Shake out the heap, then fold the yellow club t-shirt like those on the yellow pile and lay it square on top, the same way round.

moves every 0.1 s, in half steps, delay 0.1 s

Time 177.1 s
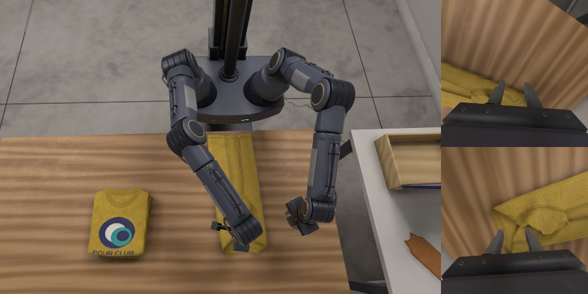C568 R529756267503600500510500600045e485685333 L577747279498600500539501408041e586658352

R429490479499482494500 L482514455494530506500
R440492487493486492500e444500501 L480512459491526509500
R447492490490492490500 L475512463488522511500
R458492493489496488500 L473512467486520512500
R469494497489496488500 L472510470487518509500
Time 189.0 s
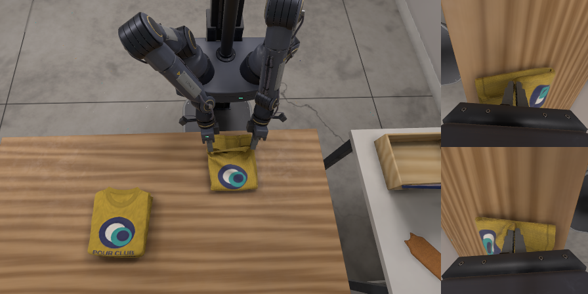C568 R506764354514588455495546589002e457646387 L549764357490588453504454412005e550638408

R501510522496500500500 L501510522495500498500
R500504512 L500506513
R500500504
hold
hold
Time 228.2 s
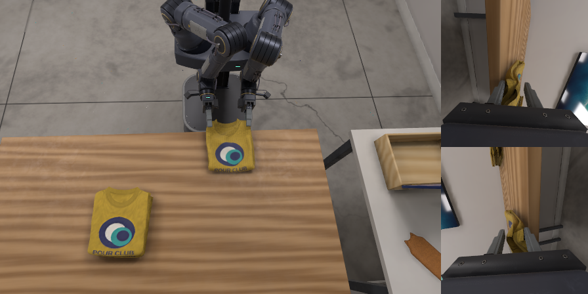C568 R505767378508521403499598521041e520680421 L546767380496521402501402479041e550681412

hold
hold
R501498502
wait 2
R500498500 L500498500
R499498498498500501495 L500498496498500501494
R499498494 L500498491
R501500493500500500483 L500500491500500500483
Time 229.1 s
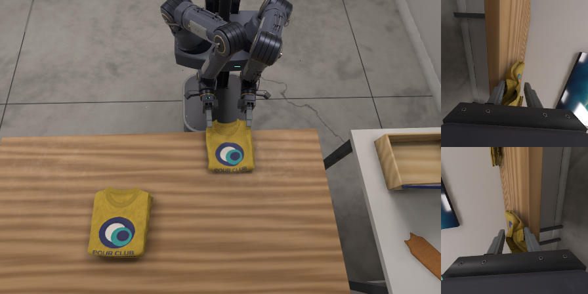C568 R505767378508521403499598521041e520680421 L546767379496521402501402479041e550680412

R500500496 L501500493
R500500496500500500490 L500500496500500500469
R501502497500500500490 L501502497
R499502498499500498490 L499502498
R500502500499500498490
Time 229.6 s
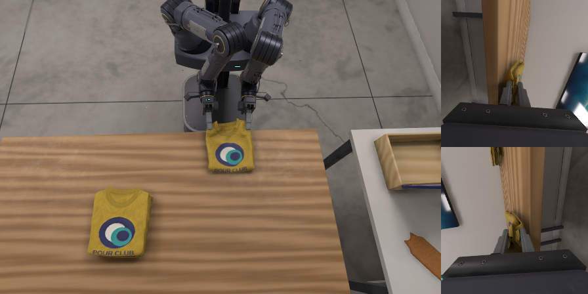C568 R505767376508521403499598521026e520680420 L546767377496521402501402479010e550680412

R500500500500500500490
R499498503500500500490
R499498503500500500493 L499498503499500498495
R499500503500500500490 L501500502499500498495
R500500500500500500492 L500500500500500500495
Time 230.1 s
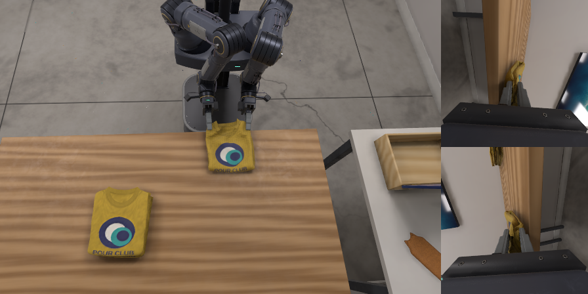C568 R505767376508521403499598521016e520681420 L546767377496521402501402479010e550680412

hold
R500498500500500500495
R499498503500500500494
R499498503500500500495
hold
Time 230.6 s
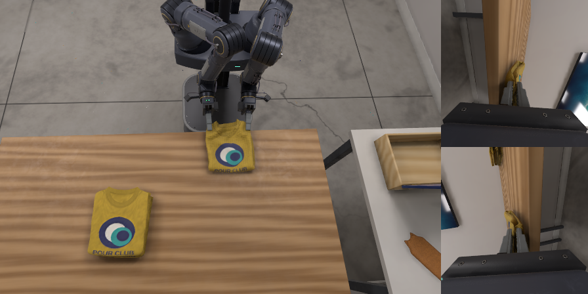C568 R505768376508521403499598521008e520681420 L546768377496521402501402479008e550681412

hold
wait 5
R500492500 L501492502502500499500
R500482500503500501500 L500482500504500500500
R500466496507500501500 L501466497507500501500
R501456493512500500500 L501456493510500501500
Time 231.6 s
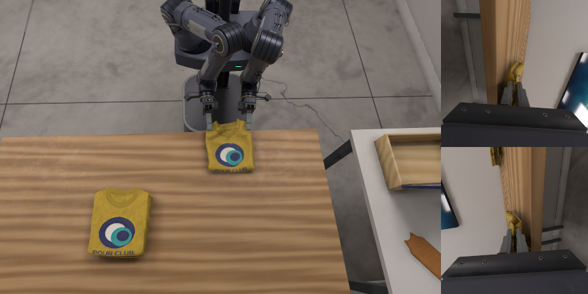C568 R505766376508522403499598522008e519678421 L546766377496522403501403478008e551678413

R500450488513500500500e467414536 L501450490512500500500e538418536
R500448487514500501500 L500448488513500500500
R500450484514500501500 L501450486514500501500
R499452482513500500500 L501452481514500501500
R501454477513500500500 L503454476513500500500
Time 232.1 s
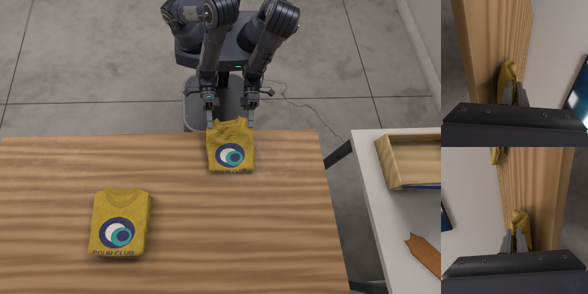C568 R505754372508533406498594533008e509656430 L547754374496533406502406467008e560657424

R501452472514500501500 L501452472513500500500
R500456470514500501500 L501456472514500501500
R498460471512500500500 L503460471513500502500
R501470477509500500500 L501470477510500501500
R501480486506500499500e492486518 L500480487506500499500
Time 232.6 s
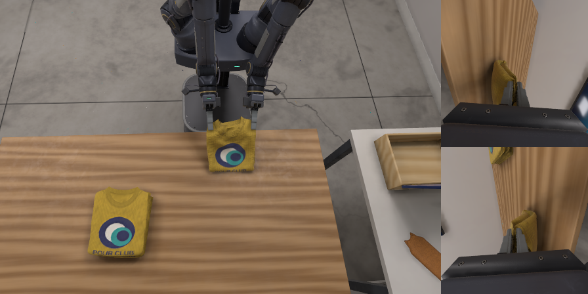C568 R506742364508544411498590544008e496641440 L547742366496544410503410456008e569643437

R499490494e500494509 L500490496
Re501498502
hold
hold
hold
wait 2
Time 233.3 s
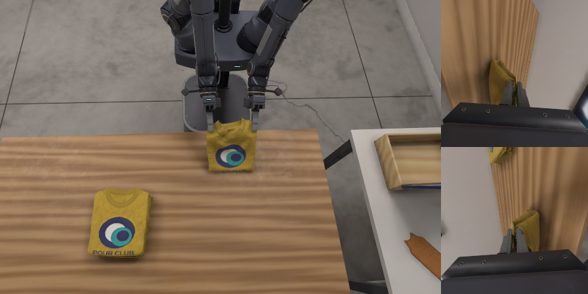C568 R506740362508547412498588547008e494640442 L547740364496547412502412453008e570641440

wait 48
R501494493 L499494494
R500488484498502501500 L501488486
R500478470 L503478471497500499500
R502472462496500500500 L503470460496500500500
R502466453e476498490 L500468454494500501500
R503464451495500498500e473500488 L501466452494500501500
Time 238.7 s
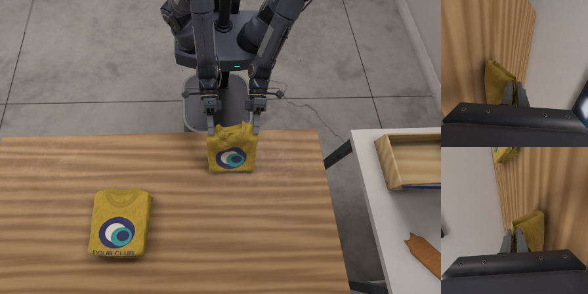C568 R506736356508545411498589545008e494639442 L548736358496545411502411455008e570640441

R501466452493500499500 L502466453496500500500
R501468456 L501468456496500500500
R501474468496500500500 L501474468
R500482479 L501484481497500499500
L501490493
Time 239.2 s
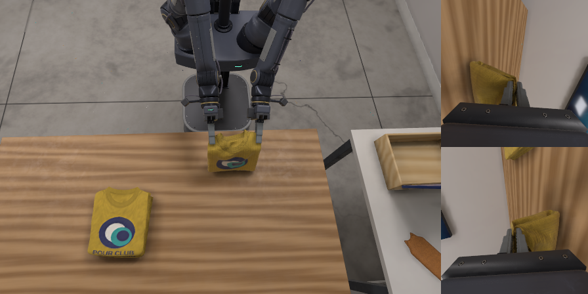C568 R507728344508541409498591541008e490639440 L548728346496541409503409458008e571640441

hold
R499498503
hold
hold
R501494502 L499494503
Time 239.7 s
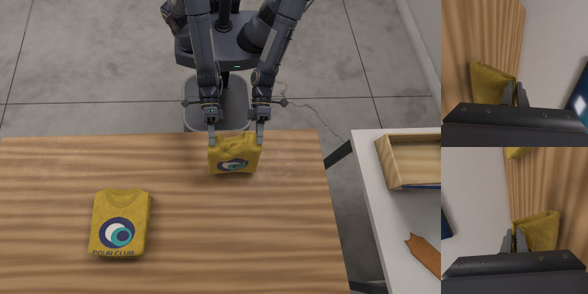C568 R507727343508540409498591540008e489639440 L548727345496541409502409459008e570640441

R501482502e504486500 L499484503e505486497
R499466503e504468498 L499466503e506470494
R499452503e500456500 L501450502e504456498
R499444503e497452504 L501444502e501452506
R499446503e497454504 L499448503e500454504
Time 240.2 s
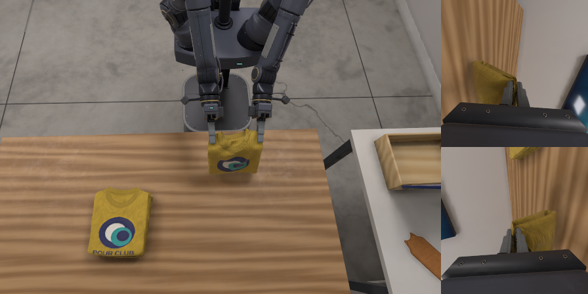C568 R507721343508540409498591540008e490633441 L548721345496541409502409459008e571634441

R499454503e500458500 L499454503e499458498
R500458500e501460497 L498456501e499460498
R500458500e501460497 L500458500e499460498
R499464503e502462495 L499464503e499462494
R499476503e505472488 L499476503e498472488
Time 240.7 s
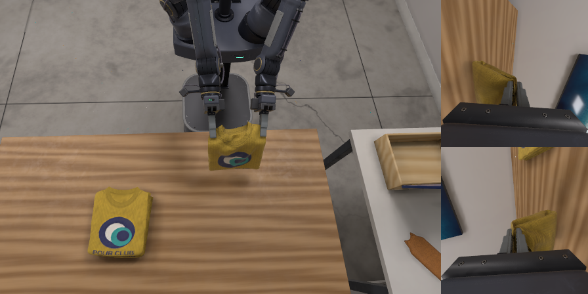C568 R507708343508541409498591541008e489622441 L548708344496541409502409459008e571622442

Le500488491
L501498502
hold
hold
hold
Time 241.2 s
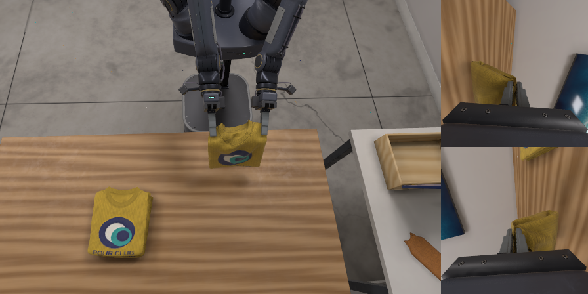C568 R507706343508541409498591540008e490618440 L548706344496541409502409459008e571619440

hold
hold
hold
hold
hold
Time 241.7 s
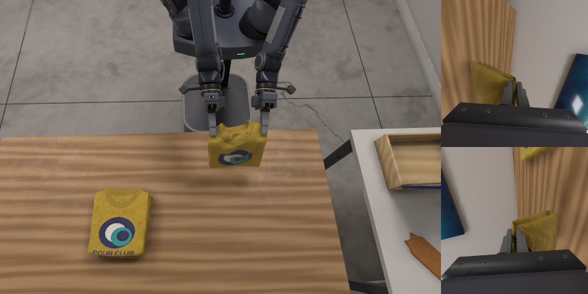C568 R507706343508540409498591540008e490618440 L548706345496541409502409459008e571619440

B502497500
B505490500
B509481500
B514473501
B518466501
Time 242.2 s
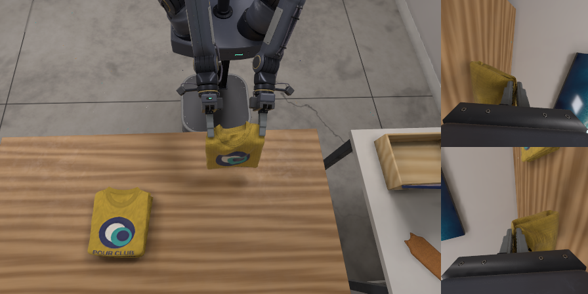C568 R503705341508540409498591540008e486618438 L545706343496540409503409459008e567619438

B521459501
B524453500
B527448500
B530443501
B531440501
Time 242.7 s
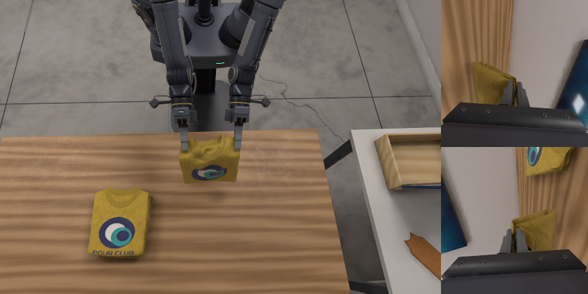C568 R482705328508540409498591540008e464618425 L523705330496540409502409459008e546619425

B532437501
B532438501
B532438501
R502498504 B532438501
B530442501
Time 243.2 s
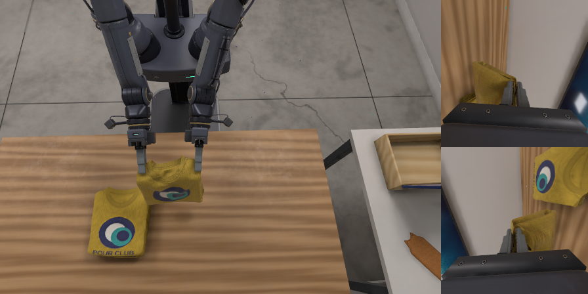C568 R450705309508540409498591540008e432618406 L492705311496541409503409459008e514619407

L502498504 B529445501
B526449501
B523456500
B520462500
B516469501
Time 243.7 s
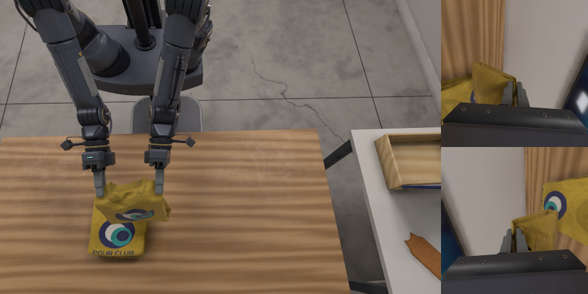C568 R423706292509541409498591540008e405618390 L464706294497541409502409459008e487619391

B511477501
B507486500
B503494500
hold
hold
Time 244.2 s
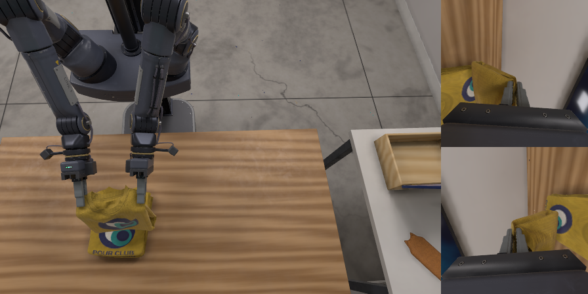C568 R413706286509540409498591540008e395618384 L454706288497541409503409459008e477619385

hold
hold
hold
hold
hold
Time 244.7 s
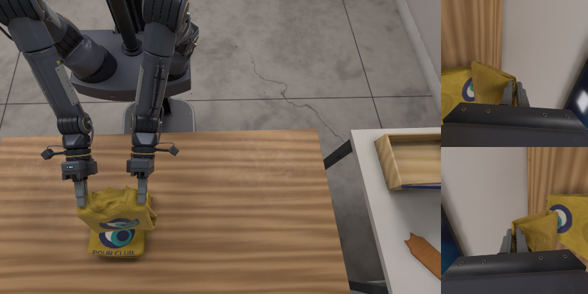C568 R413706286509540409498591540008e395618384 L455706289497541409503409459008e477619385

hold
R496498497 L495498496
R491498491e484504488 L492498489
R482498480500502500500e475506479 L483498477500502500500
R476498472e474508478 L477500470
R477500470500502500500e476512477 L476500465500504500500
R477500470500502500500e473512476 L476500465
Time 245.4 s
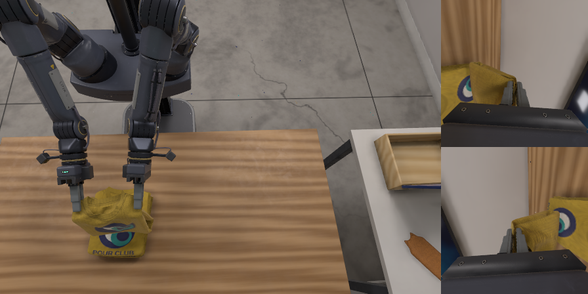C568 R410706282508541409498591540008e391619380 L452706284496541409502409459008e474621382

R478500469500504500500e478514476 L478498464500502500500
R479500470e480514477 L480500468500502500500
R485502472500502500500e481514478 L484502470500504500500
R487502473500502500500 L488500470
R490502474 L491502471500504500500
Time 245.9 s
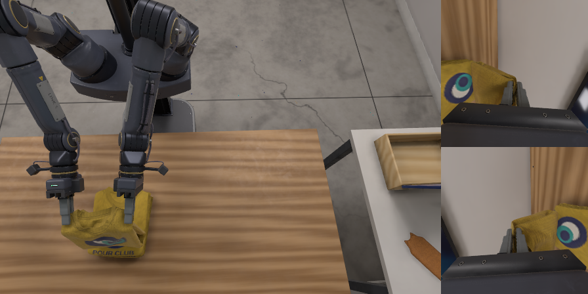C568 R404706273506541409499591541008e385622374 L446706274494541409501409459008e470625377

R495500473500502500500 L495502471
R499502473 L499504473
R499506473500502500500 L499504473
R499508473 L499508473
R500510475 L500510475
